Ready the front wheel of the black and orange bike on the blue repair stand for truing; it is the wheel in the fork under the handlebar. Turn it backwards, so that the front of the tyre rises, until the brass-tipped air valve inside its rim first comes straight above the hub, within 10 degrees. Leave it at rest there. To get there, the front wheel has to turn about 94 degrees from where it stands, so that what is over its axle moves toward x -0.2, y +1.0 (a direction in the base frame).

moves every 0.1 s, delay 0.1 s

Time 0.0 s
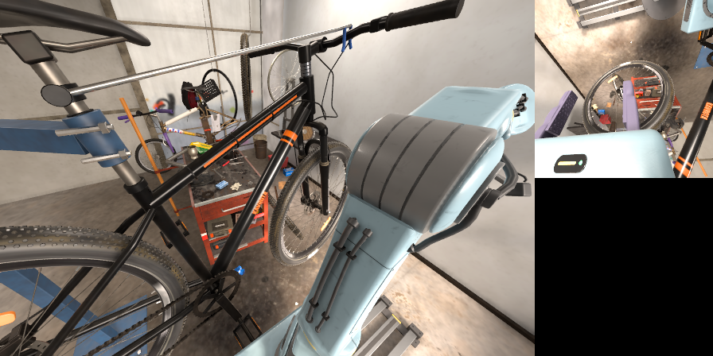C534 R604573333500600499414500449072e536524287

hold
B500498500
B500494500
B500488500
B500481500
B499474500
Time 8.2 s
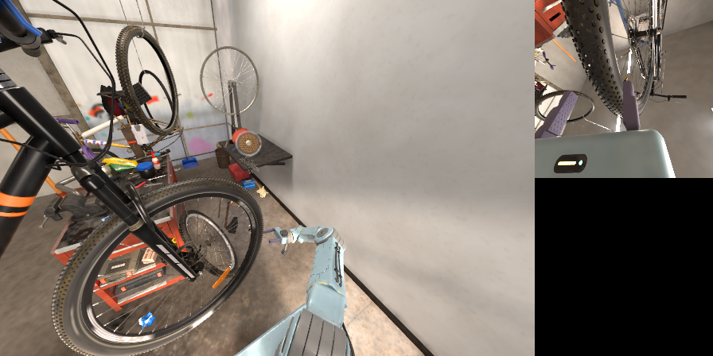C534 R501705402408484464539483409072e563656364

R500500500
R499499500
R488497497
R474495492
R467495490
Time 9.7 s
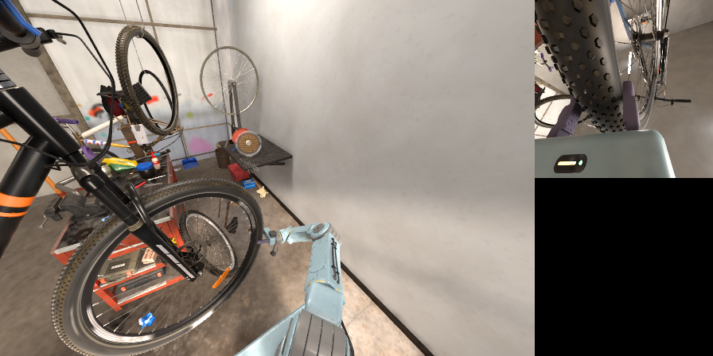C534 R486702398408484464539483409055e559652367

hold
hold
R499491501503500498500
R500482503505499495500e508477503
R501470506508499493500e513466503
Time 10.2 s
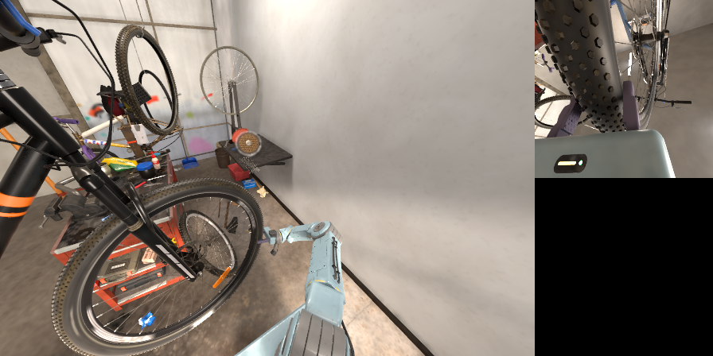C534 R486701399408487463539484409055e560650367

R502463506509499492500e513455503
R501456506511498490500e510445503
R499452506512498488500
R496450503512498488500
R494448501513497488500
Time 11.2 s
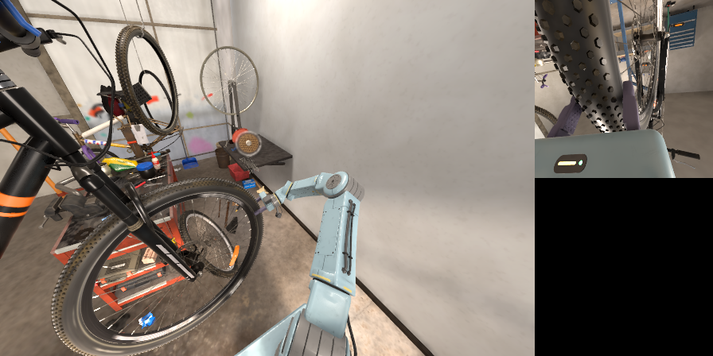C534 R483652403416542465541505409055e561588363

R481455488512497487500
R478456485512497487500
R477458483512497487500
R475460481512496488500
R473462479512496487500
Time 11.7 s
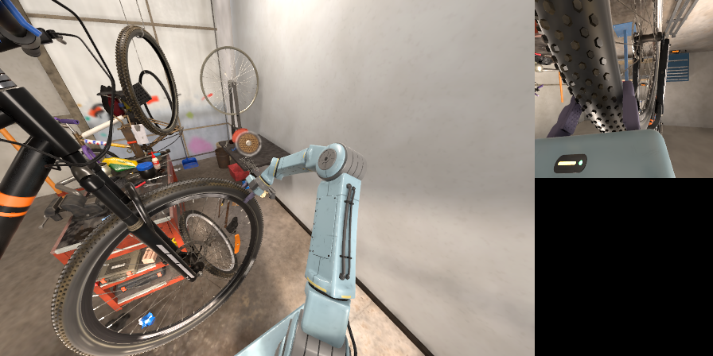C534 R474630397429566474545514412055e547557349

R472465478512497487500e463462463
R471467476512497487500e462466461
R468469474512496487500e464471461
R468471472511496487500
R468476472511497487500
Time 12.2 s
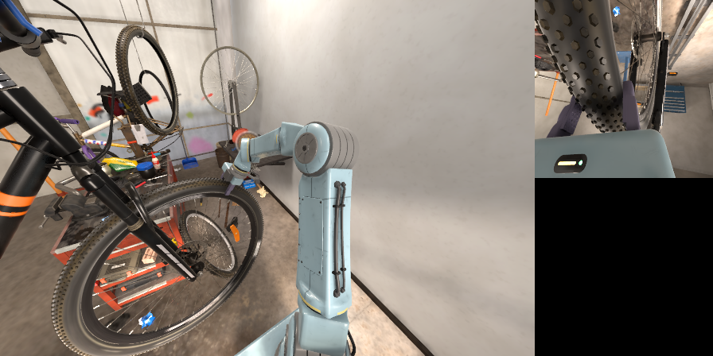C534 R457609385451587491553521418055e527537328

R467478471511497487500
R468482472511497488500
R472486475509497490500
R481492481507497493500
R487495487505497495500
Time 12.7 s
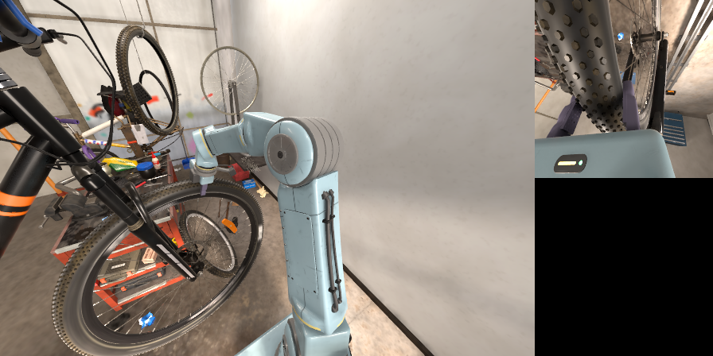C534 R442599372469595506560524423055e514530313

R494498493
hold
R501501500
hold
R500501499501498500517
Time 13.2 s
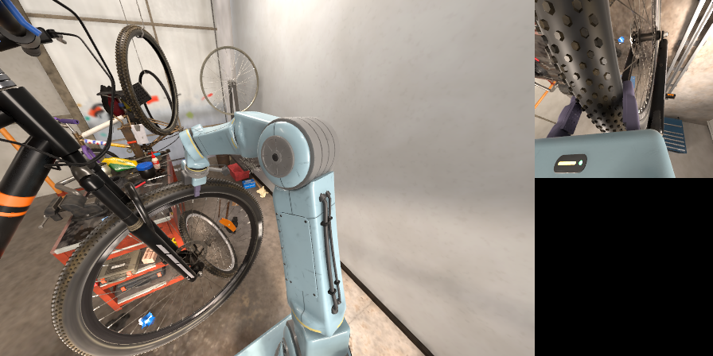C534 R438597368473596509561524425055e511529310

hold
hold
hold
R501499500
R504494497
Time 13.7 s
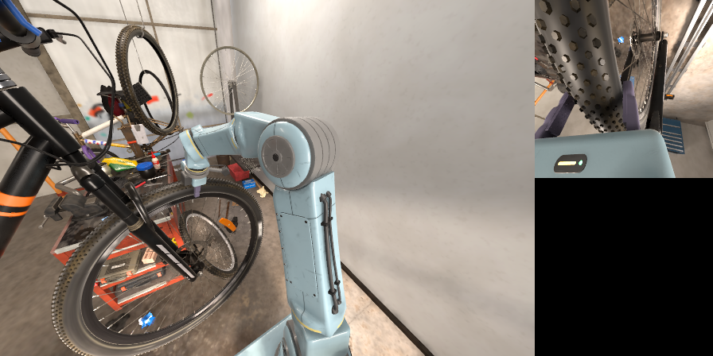C534 R438597368473596510562525426072e511529310

R508487494
R512473493
R513460494
R513453495
R513451495
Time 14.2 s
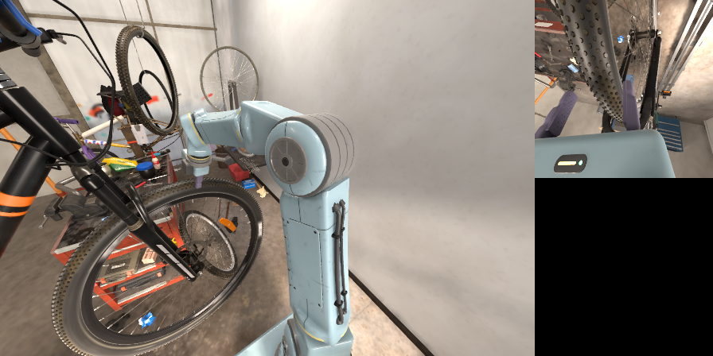C534 R444583365473596510562525426072e514527303

R512457496
R510467497
R505482499
hold
hold
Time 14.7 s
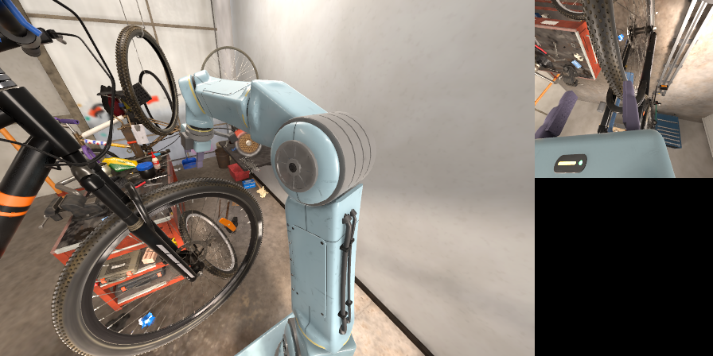C534 R449566364473596510562525426072e516525297

hold
hold
hold
R500500500
hold
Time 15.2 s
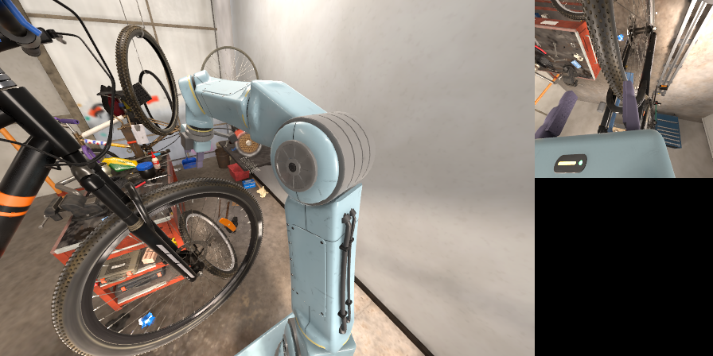C534 R449566364473596510562525426072e516525297

hold
hold
hold
hold
hold
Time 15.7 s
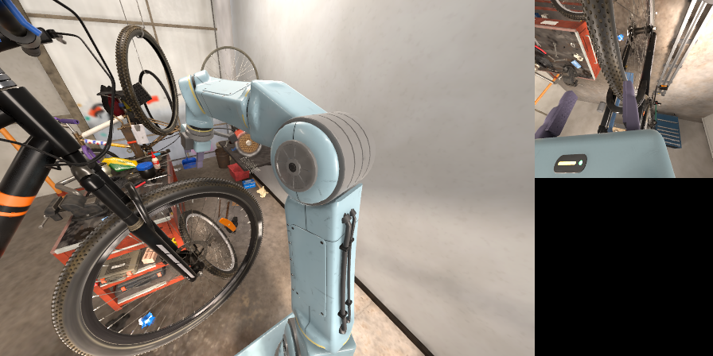C534 R449566364473596510562525426072e516525297

done
